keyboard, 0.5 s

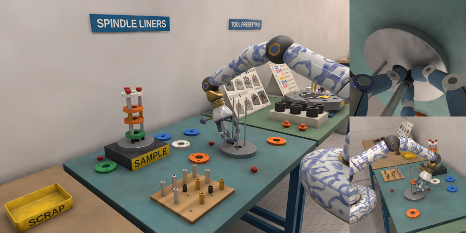R 226 424 1024, 31 88 -37, 37 24 90, 10, tips 0 -11 146, 12 7 146, -12 7 147. Base. Camera 1289, -1 29 96, 100 4 0

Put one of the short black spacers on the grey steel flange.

> f1 z3 thumb 0 -5 2 index 7 1 2 middle -8 5 4
